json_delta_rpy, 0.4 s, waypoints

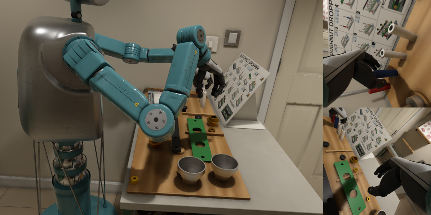R 469 -321 224, -1 -1 -100, 100 8 -1, 42, tips 15 18 124, 21 75 125, 4 75 125. L 718 116 82, 24 42 -87, -87 50 0, 42, tips 15 -18 124, 22 -75 125, 4 -75 126. Base. Camera -11 -1029 532, 36 84 -41, 93 -37 7

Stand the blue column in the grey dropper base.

{"right": {"position": {"x": -0.1, "y": 0.0, "z": 0.0}, "thumb": {"thumb_x": 0.1, "thumb_y": -0.3, "thumb_z": 0.0}, "index": {"index_x": 0.0, "index_y": 0.2, "index_z": 0.0}, "middle": {"middle_x": 0.0, "middle_y": 0.2, "middle_z": 0.1}}, "left": {"position": {"x": -0.1, "y": 0.0, "z": 0.0}, "grip": 0.30, "thumb": {"thumb_x": 0.1, "thumb_y": -6.9, "thumb_z": 0.1}, "index": {"index_x": 0.0, "index_y": 6.7, "index_z": 0.0}, "middle": {"middle_x": 0.0, "middle_y": 9.3, "middle_z": 0.0}}}
